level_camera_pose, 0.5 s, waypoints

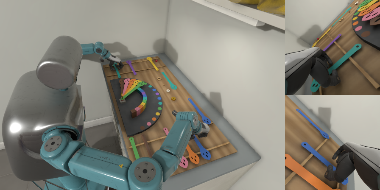R 271 682 445, 0 100 0, 95 0 31, 13, tips 18 27 107, 17 67 108, 6 43 74. L -197 707 1077, 0 100 0, -95 0 -32, 13, tips 18 -27 106, 17 -66 108, 6 -43 74. Base. Camera 719, 1 67 74, 100 -1 0
R568671361500600500595500531013t500500500i500500500m500500500 L451677519500600500405500468013t500500500i500500500m500500500 B500500500

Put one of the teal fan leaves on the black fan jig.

Ri500499500 L451677519500600500405500468005t500495500i501506500
